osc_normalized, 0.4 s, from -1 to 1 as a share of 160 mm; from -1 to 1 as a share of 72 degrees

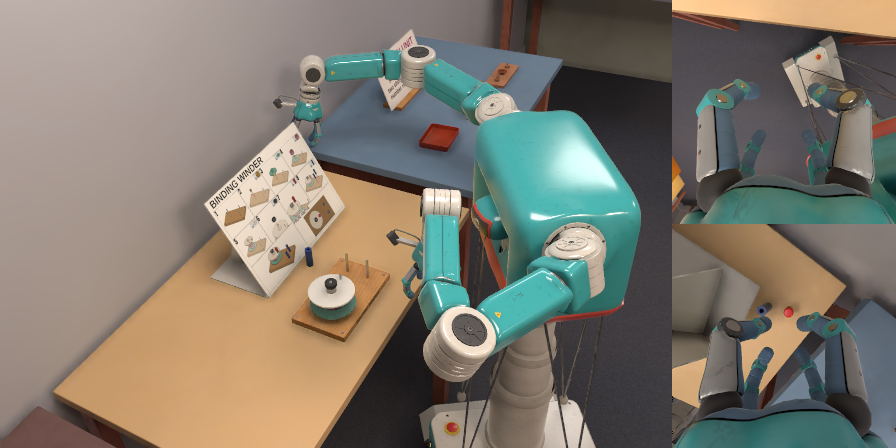R 533 -558 143, 20 9 -97, -70 -68 -21, 41, tips 0 -27 123, 27 0 123, 0 27 123, -27 0 123. L 292 170 209, 8 -3 -100, 30 -95 6, 69, tips 0 41 123, 41 0 123, 0 -41 123, -41 0 123. Base. Camera 481 1189 1216, -1 -78 -62, -100 7 -7

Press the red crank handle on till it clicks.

[0.006, 0.003, -0.423, 0.023, -0.005, -0.122, 0.36, 0.000, 0.000, 0.000, 0.000, 0.000, 0.000, 0.000, 0.000, 0.000, 0.000, 0.000, 0.000, 0.000, 0.000, 0.000, 0.000, 0.000, 0.000, -0.11, 0.000, 0.000, 0.000, 0.000, 0.000, 0.000, 0.000, 0.000, 0.000, 0.000, 0.000, 0.000, 0.000, 0.000, 0.000]
